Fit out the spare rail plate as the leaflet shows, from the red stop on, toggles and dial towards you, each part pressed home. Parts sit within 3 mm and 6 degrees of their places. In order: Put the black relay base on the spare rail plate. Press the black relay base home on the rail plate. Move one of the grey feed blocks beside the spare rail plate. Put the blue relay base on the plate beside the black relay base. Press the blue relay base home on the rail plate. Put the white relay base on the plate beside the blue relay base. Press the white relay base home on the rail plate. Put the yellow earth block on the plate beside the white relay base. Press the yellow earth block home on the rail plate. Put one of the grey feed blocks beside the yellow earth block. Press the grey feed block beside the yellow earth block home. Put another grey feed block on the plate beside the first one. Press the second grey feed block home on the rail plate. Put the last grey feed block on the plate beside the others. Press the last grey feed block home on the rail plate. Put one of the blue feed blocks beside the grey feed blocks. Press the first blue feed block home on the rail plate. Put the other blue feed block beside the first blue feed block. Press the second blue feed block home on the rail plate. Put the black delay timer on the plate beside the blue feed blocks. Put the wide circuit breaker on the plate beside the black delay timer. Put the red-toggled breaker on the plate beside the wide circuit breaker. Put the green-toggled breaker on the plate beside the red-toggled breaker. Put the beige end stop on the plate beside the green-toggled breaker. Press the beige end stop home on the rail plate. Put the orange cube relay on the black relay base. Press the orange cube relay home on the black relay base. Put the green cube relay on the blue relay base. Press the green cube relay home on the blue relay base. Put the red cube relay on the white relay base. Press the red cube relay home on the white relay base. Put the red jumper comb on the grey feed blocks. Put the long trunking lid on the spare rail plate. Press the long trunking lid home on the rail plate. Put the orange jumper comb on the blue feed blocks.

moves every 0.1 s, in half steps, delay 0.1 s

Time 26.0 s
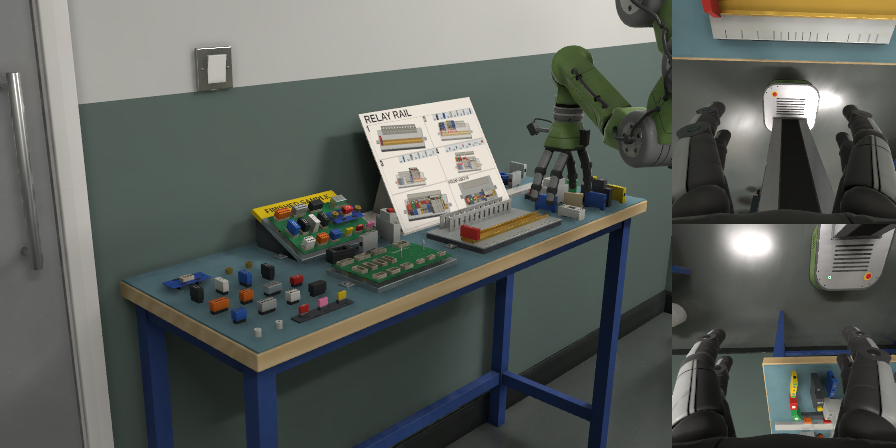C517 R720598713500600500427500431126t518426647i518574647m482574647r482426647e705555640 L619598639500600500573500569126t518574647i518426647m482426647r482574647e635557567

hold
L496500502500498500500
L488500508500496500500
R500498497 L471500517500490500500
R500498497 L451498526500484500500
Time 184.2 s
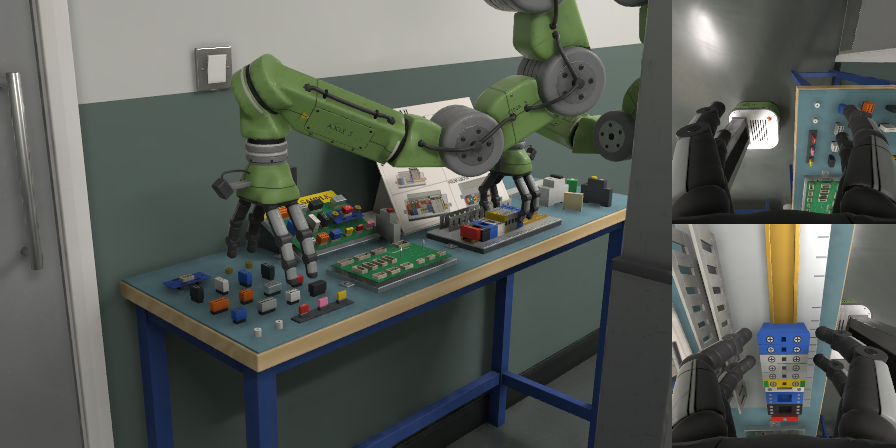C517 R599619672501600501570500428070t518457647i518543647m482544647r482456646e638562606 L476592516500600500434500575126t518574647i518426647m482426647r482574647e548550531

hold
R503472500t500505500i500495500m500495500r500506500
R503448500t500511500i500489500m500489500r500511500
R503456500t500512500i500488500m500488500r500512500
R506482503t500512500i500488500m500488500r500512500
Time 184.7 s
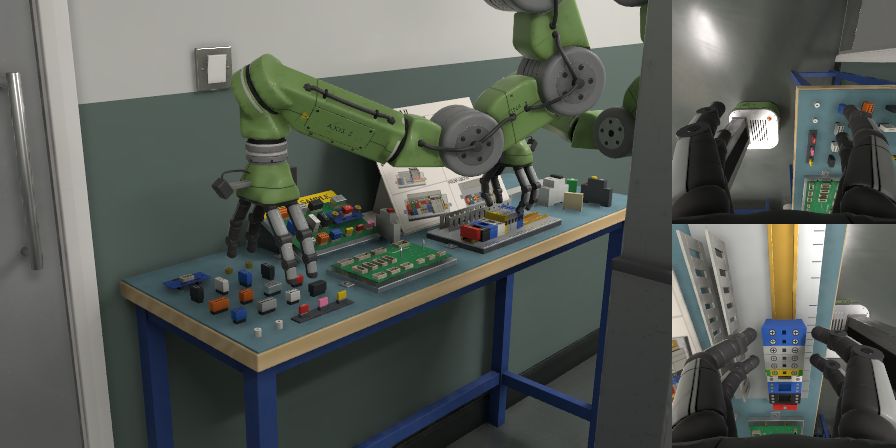C517 R599612672501600501570500428056t518465647i518537647m482537647r482463646e638561606 L476592516500600500434500575126t518574647i518426647m482426647r482574647e548550531

R509498505t500512500i500488500m500488500r500512500
R513502510t500506500i500495500m500493500r500510500
R514502511499502501500t500504500i500494500m500494500r500505500
R516500512t500503499i500496499m500496499r500503499
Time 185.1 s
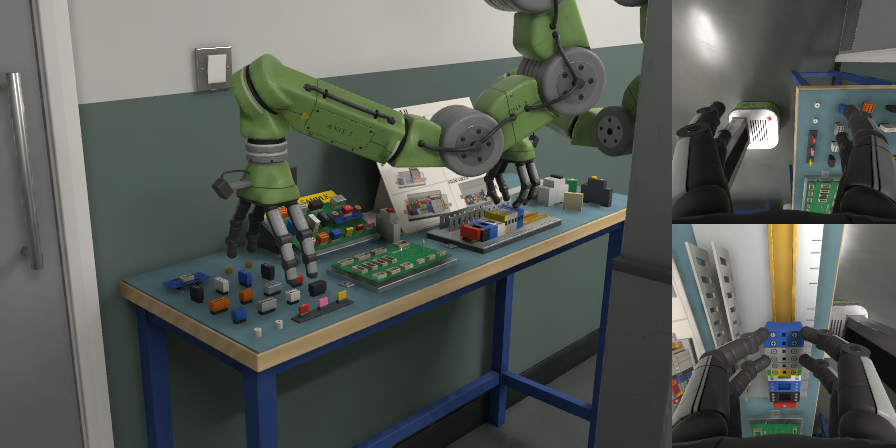C517 R600612674501600501570500428033t518477647i518525647m482525647r482476647e638560607 L476592516500600500434500575126t518574647i518426647m482426647r482574647e548550531

R516500512t500511497i500486496m500486496r500512497
R517500514t500502499i500497499m500497499r500503499
R516500512t500497501i500502501m500501501r500499501
R513500510i500505502m500505502r500495502
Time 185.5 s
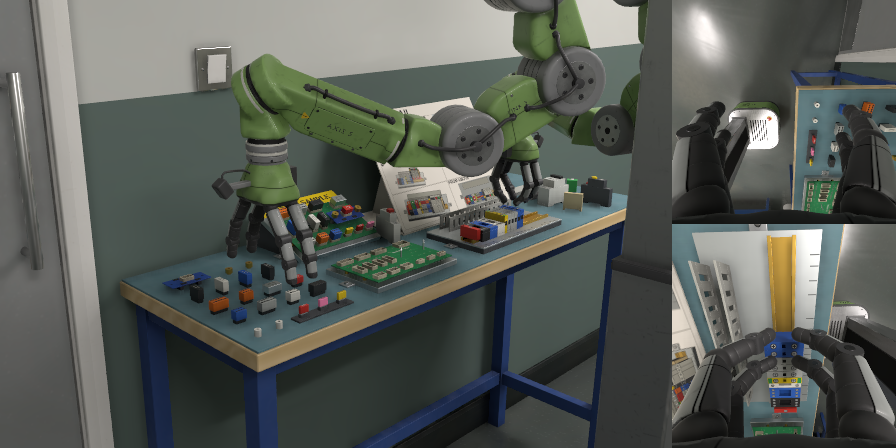C517 R603612677500600500569500428019t518483645i518517645m482517645r482483645e637560608 L476592516500600500434500575126t518574647i518426647m482426647r482574647e548550531

R510500507
R507500504
R506504503
R503508500500502500500
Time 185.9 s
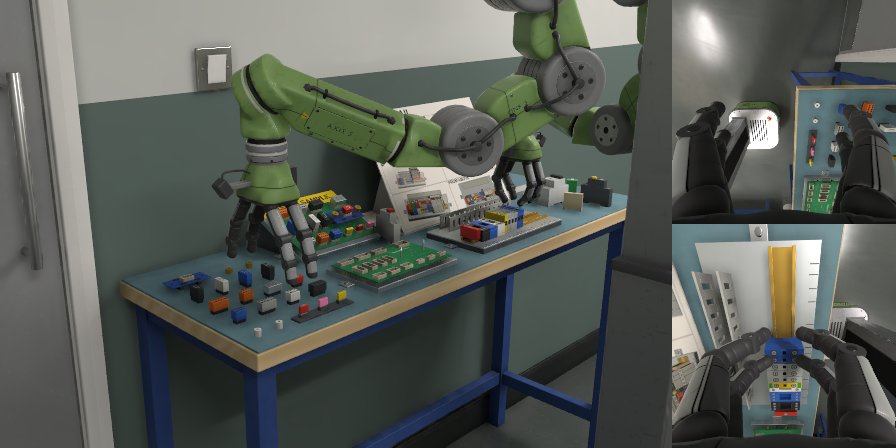C517 R605612678501600500569500428027t518478647i518521647m482521647r482479647e637560609 L476592516500600500434500575126t518574647i518426647m482426647r482574647e548550531

R501512499
R501516499
R504518498
R504524498
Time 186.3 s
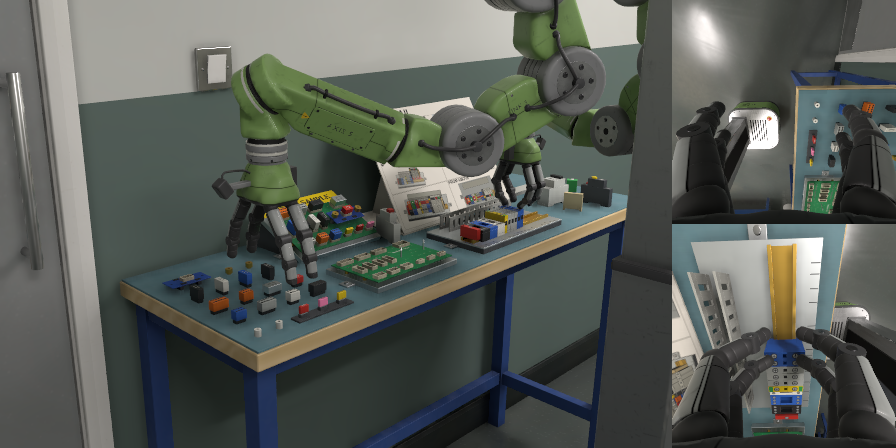C517 R605614678500600500568500427027t518478647i518521647m482522646r482479646e637561609 L476592516500600500434500575126t518574647i518426647m482426647r482574647e548550531

R504530498
R504534498
R506532497499500499500r500498502
R504532496
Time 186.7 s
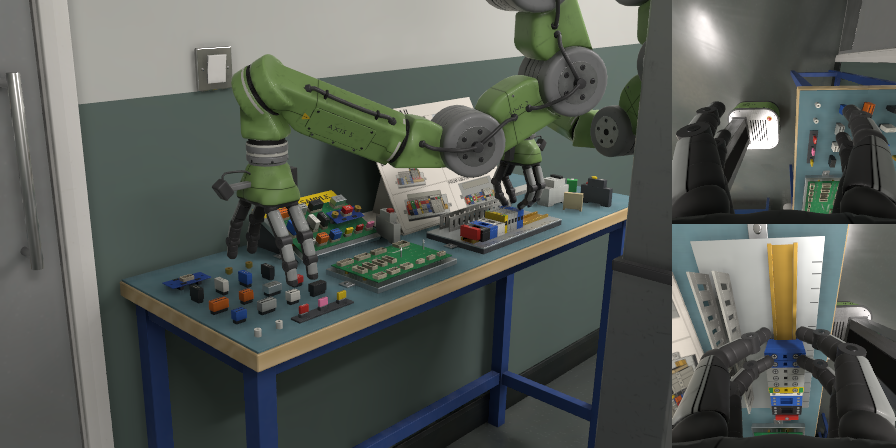C517 R605614678499600501568501427027t518478647i518521647m482523645r482479645e637561609 L476592515500600500434500575126t518574647i518426647m482426647r482574647e548550531

Rm500498503
hold
R504528496t500496500i500504500m500502504r500494503
R504514498t500491500i500510500m500509504r500486503
R503496500t500486500i500515500m500518503r500478502
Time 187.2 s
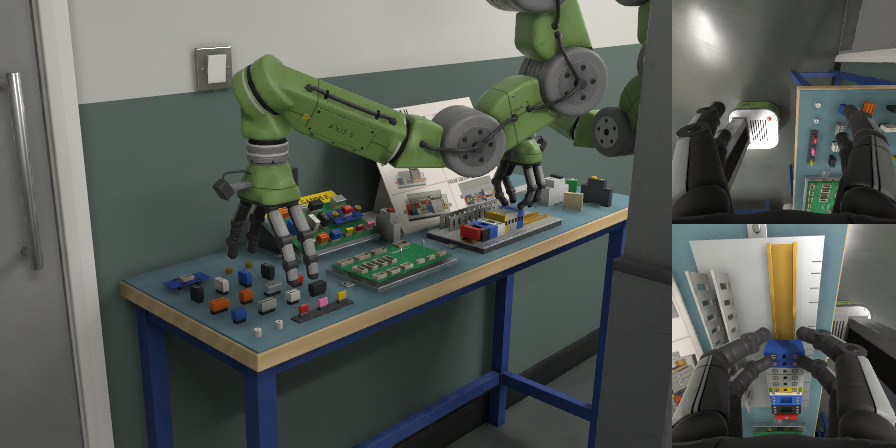C517 R605614678499600500568501427031t518476647i518523647m482522645r482478646e637561609 L476592515500600500434500575126t518574647i518426647m482426647r482574647e548550531

R506484505500508497500t500487500i500514500m500525503r500473501
R514474511501518499500m500524501r500478500
R527468520503534500500m500506499r500497499
R538470527500550500500m500497498r500506499
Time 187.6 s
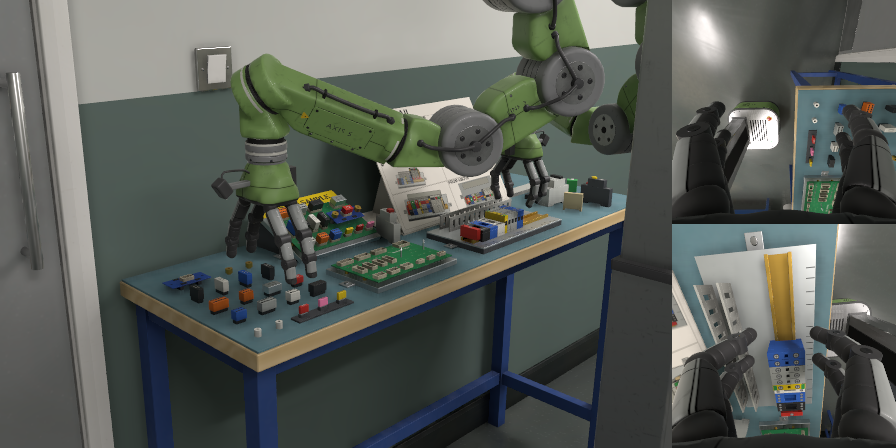C517 R606611680500600500562500421060t518462647i518538647m482545648r482453647e637560610 L476592516500600500434500575126t518574647i518426647m482426647r482574647e548550531

R548480537500564500500
R554494545500574500500m500496499
R557502548500578500500r500502500
R557500548500578500500
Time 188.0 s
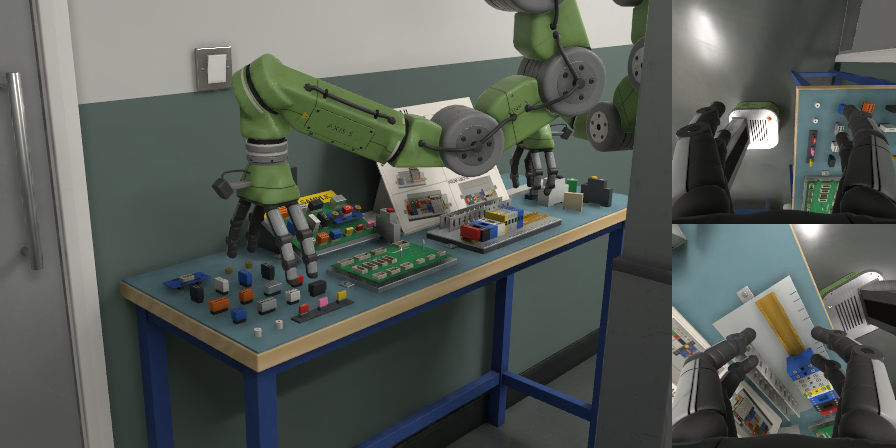C517 R616608688499600500519500402061t518461647i518538647m482540647r482460646e636560614 L476592516500600500434500575126t518574647i518426647m482426647r482574647e548550531

R557500548501578499500
R558500546501580499500
R558498546501580499500
R556498545500578500500
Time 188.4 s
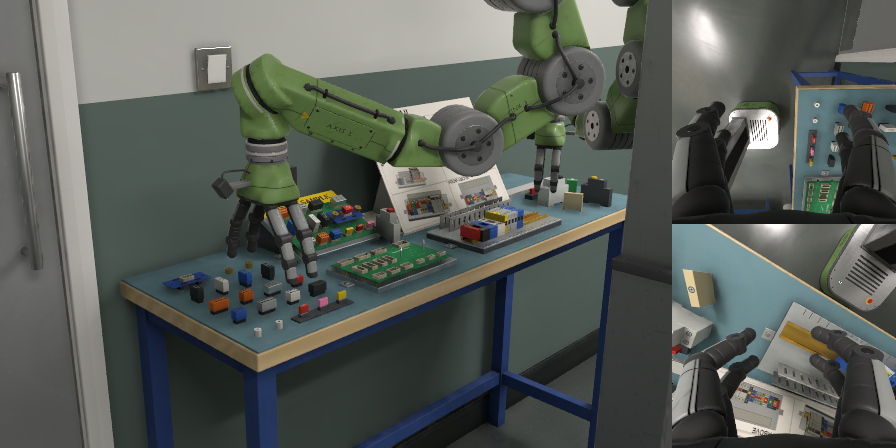C517 R628608698500600500463500407061t518461647i518538647m482539647r482461646e637561622 L476592516500600500434500575126t518574647i518426647m482426647r482574647e548550531

R556498545500578500500
R558500546500580500500
R558500546501580499500
R556498545501578499500
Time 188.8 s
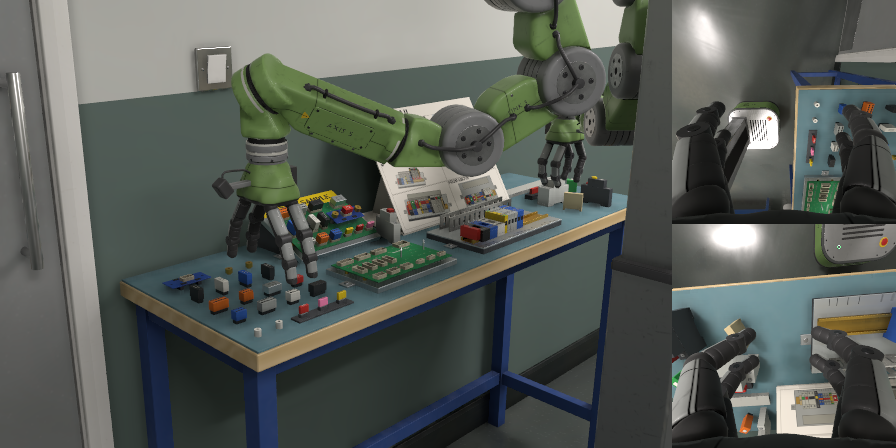C517 R639608708499600500419499441061t518461647i518538647m482539647r482461646e639561631 L476591516500600500434500575126t518574647i518426647m482426647r482574647e548550531

R556498545501578499500
R555498547500580500500
R555498547500580500500
R555498547501578499500
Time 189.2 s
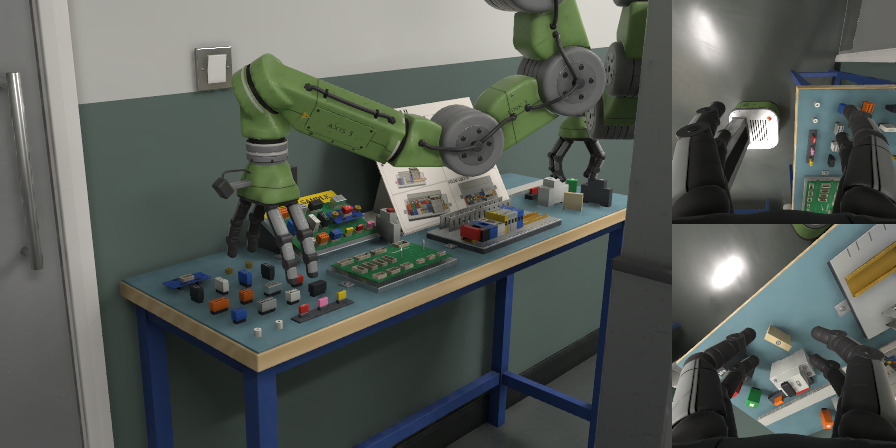C517 R650608717499600500400499494061t518461647i518539647m482539647r482461646e643559641 L476591516500600500434500575126t518574647i518426647m482426647r482574647e548550531

R556500545501578499500
R555500544501578499500
R551498540501572499500
R542498534503562500500
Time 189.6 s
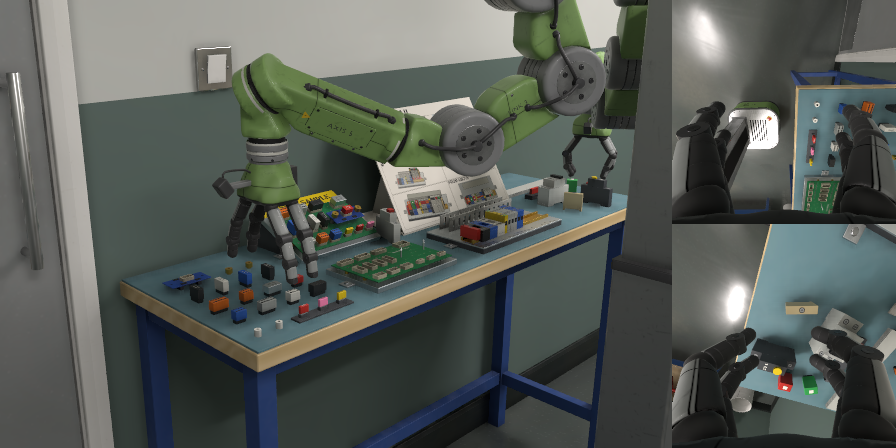C517 R662608727500600499412500547061t518461647i518539647m482539647r482461646e648556651 L476591516500600500434500575126t518574647i518426647m482426647r482574647e548550531

R530500523503542500500
R519502512500526500500
R509500505500512500500
hold
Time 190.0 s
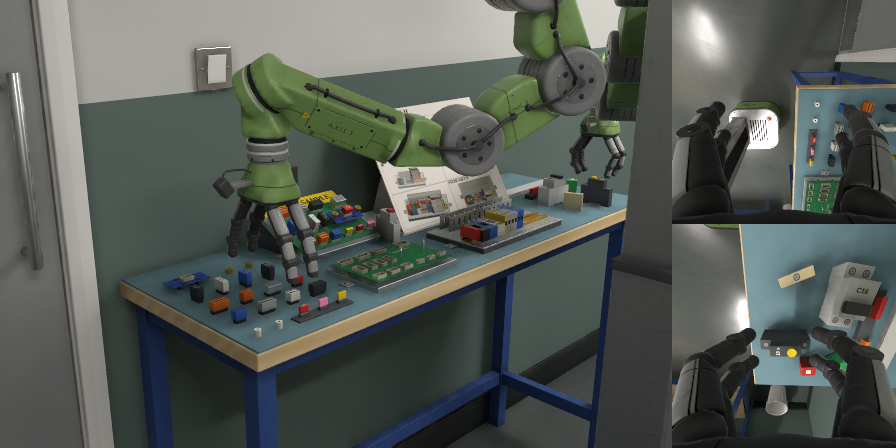C517 R667609732500600499428500569061t518461647i518539647m482539647r482461646e651552657 L476591516500600500434500575126t518574647i518426647m482426647r482574647e548550531

R500498497
hold
hold
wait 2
R497498497
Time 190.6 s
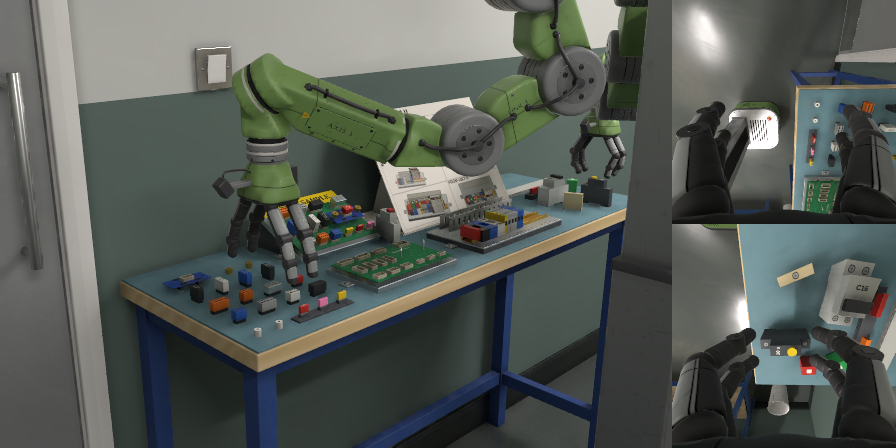C517 R667609732500600500428500570061t518461647i518539647m482539647r482461646e651552657 L476591516500600500434500575126t518574647i518426647m482426647r482574647e548550531

hold
hold
hold
R501508499500502500500
R500520500
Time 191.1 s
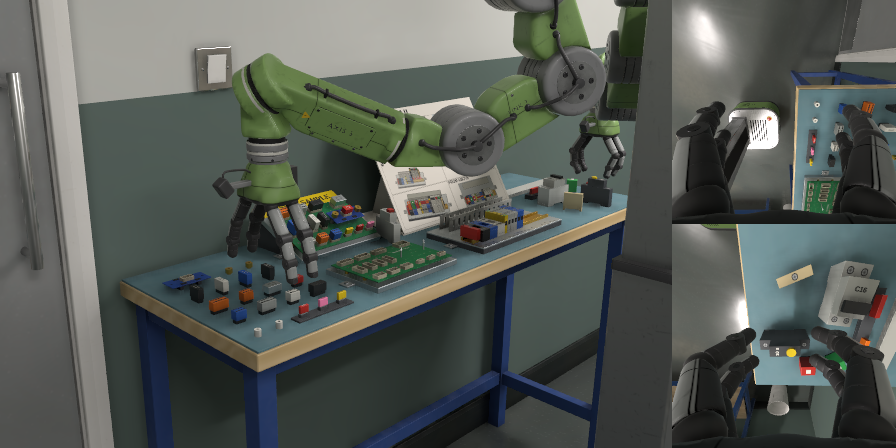C517 R667609732500600500428500570061t518461647i518539647m482539647r482461646e651552657 L476591516500600500434500575126t518574647i518426647m482426647r482574647e548550531

R500528500
R500530497
R500522497
R500514497
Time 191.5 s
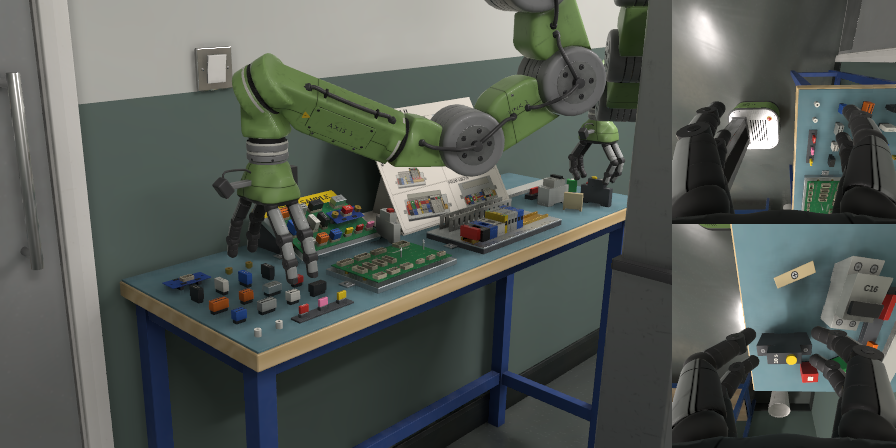C517 R667614732500600499429500570061t518461647i518539647m482539647r482461646e651553657 L476591516500600500434500575126t518574647i518426647m482426647r482574647e548550531

R501504499503500500500
hold
hold
hold
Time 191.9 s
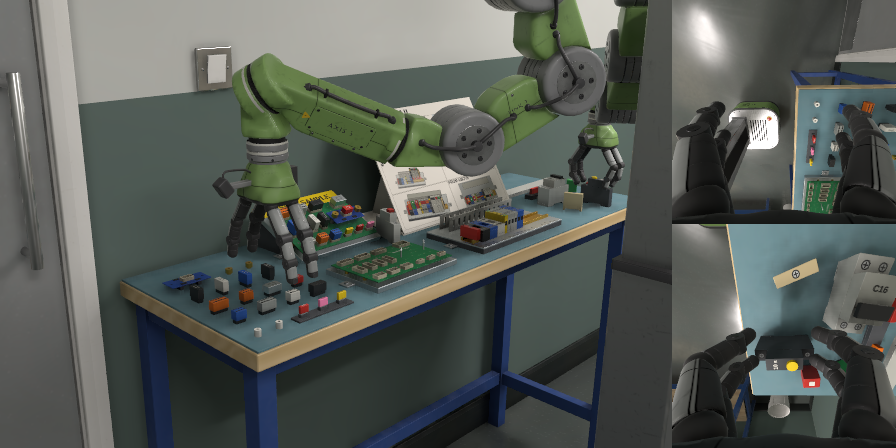C517 R667616732500600500429500570061t518461647i518539647m482539647r482461646e651554656 L476591516500600500434500575126t518574647i518426647m482426647r482574647e548550531

Rm500489500r500511500
hold
Rm500489500r500511500
hold
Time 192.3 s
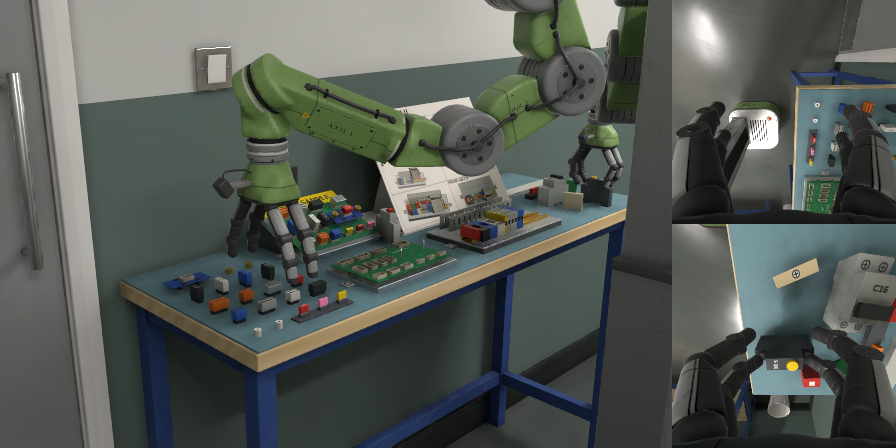C517 R667616732500600500429500570061t518461647i518539647m482532647r482468647e651554656 L476591516500600500434500575126t518574647i518426647m482426647r482574647e548550531

Rm500495500r500504500
Rm500493499r500507500
Rm500490499r500510499
Rm500488498r500512498
Rm500486497r500513497
Rm500486496r500514496
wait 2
R494486495500492500500
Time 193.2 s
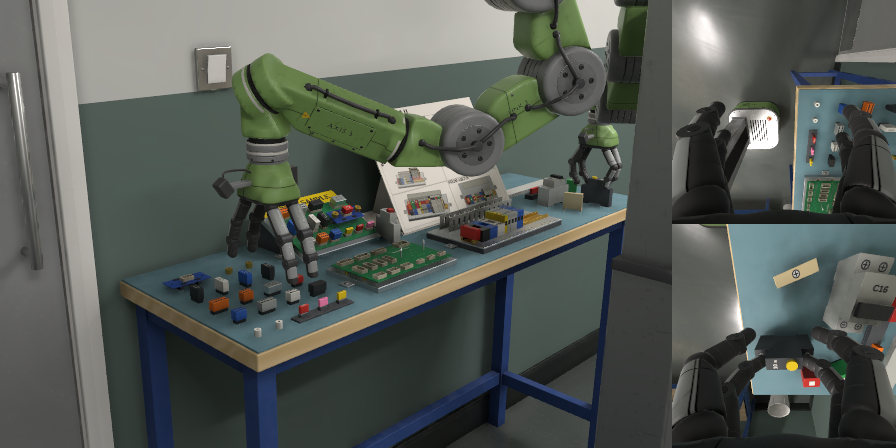C517 R667616732500600500429500570061t518461647i518539647m482528647r482472647e651554656 L476591516500600500434500575126t518574647i518426647m482426647r482574647e548550531

R487470488500482500500
R477446478500466500500
R469432468500450500500
R458434460500436500500
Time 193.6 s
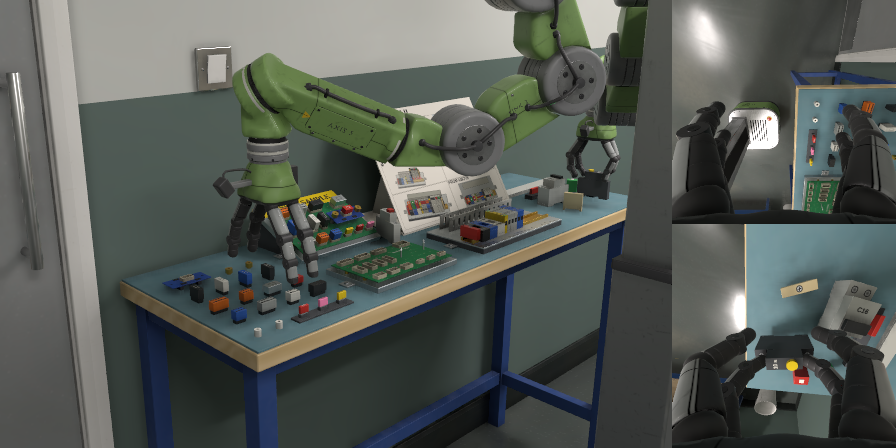C517 R664609729500600501418500557061t518461647i518539647m482528647r482472647e649554654 L476591516500600500434500575126t518574647i518426647m482426647r482574647e548550531

R451452456500426500500
R448474453497420500500
R448490453497420500500
R449500452497420500500
